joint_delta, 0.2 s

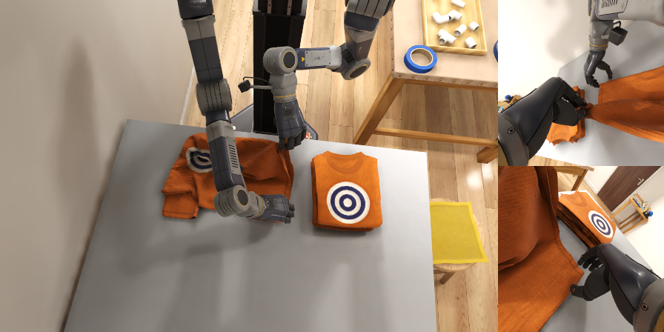R joints -20 42 3 44 35 -87 -91, 492 50 829, -1 -1 -100, -29 96 0, 45, tips 15 17 124, 21 77 126, 4 77 125, -13 77 121, -28 80 109. L joints -12 -7 -46 122 -51 -98 60, 330 59 948, 16 6 -98, -93 -33 -17, 0, tips 14 -38 124, 21 -50 126, 5 -48 125, -13 -47 121, -28 -49 109. Torso joints 655. Base. Camera 797 34 1890, -38 -6 -92, -13 99 -1

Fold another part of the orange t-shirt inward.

R501520493446505512452501t500500500i500500500m500500500r500500500l500500500 Lt507455473i496526486m500512493r500500500l500500500 B500500500
